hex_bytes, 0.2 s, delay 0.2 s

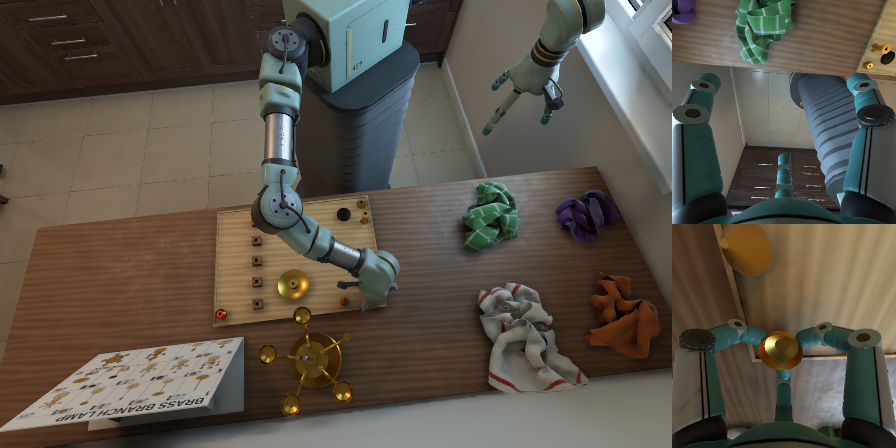R 87 985 200, 0 100 0, 44 0 90, 36, tips 0 -30 132, 21 11 132, -21 12 132. L 401 614 553, 0 100 0, -75 0 -66, 142, tips 0 82 147, 71 -41 147, -71 -41 147. Base. Camera 1010, -2 92 39, 100 2 0

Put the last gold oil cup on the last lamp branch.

7F9800768800800800DA4800800800800800800800800800800800800800800800000800800800800800800800800800800800800
